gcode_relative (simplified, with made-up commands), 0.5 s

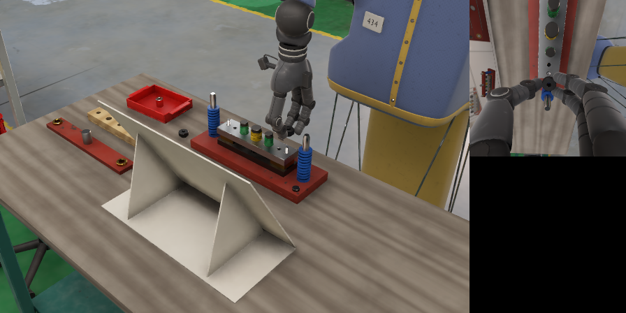R 548 -12 1000, 0 0 -100, -100 -4 0, 18, tips 0 -21 176, 15 19 178, -15 19 178. Camera 1372 626 1651, -58 -57 -58, -70 72 -1

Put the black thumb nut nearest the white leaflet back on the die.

G91 G1 X-0.2 Y-1.2 Z-28.3 A0.0 B0.0 C0.0 S2.8
